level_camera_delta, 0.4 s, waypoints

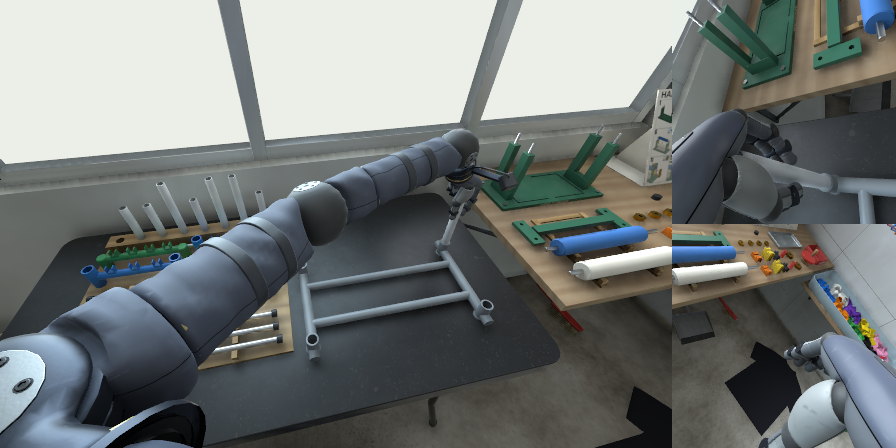R 539 275 24, 0 100 0, 81 0 58, 96, tips 15 -12 123, 21 106 124, 4 106 125, -13 107 122, -28 104 102. L 304 461 537, -7 100 -2, -75 -7 -66, 18, tips 16 -29 124, 24 -61 124, 7 -63 124, -10 -42 56, -22 -42 51. Base. Head 26 43. Camera 617, 0 68 73, 100 0 0

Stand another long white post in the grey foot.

R499499499500500500500 L478405500500498500519t500508500i500489501m500490501r500502506l500502504 B500500500
